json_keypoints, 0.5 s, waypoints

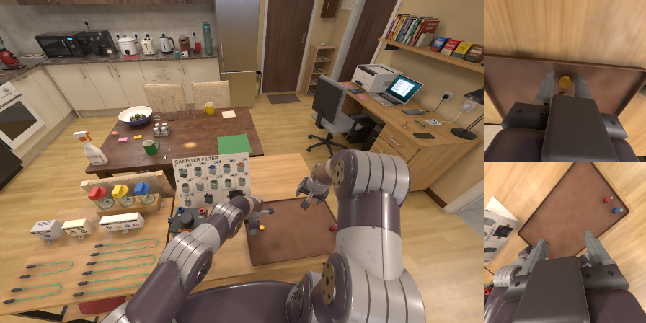R 430 -350 1053, 28 -12 -95, -56 -83 -6, 74. L 461 -129 778, -1 1 -100, 100 -10 -1, 42. Base. Camera 24 -14 1689, 71 -10 -69, -14 -99 0
{"right": {"points": [396.7, -335.4, 1167.5, 456.9, -311.5, 1056.0, 404.1, -389.2, 1050.6]}, "left": {"points": [462.0, -130.0, 898.3, 491.7, -132.0, 778.1, 430.1, -125.9, 778.7]}, "base": [0.0, 0.0, 0.000]}

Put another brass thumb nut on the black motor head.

{"right": {"points": [396.7, -335.6, 1167.5, 456.8, -311.6, 1056.0, 404.0, -389.4, 1050.6]}, "left": {"points": [462.2, -130.8, 897.1, 474.7, -131.1, 777.0, 447.6, -128.4, 777.2]}, "base": [0.0, -0.1, 0.000]}
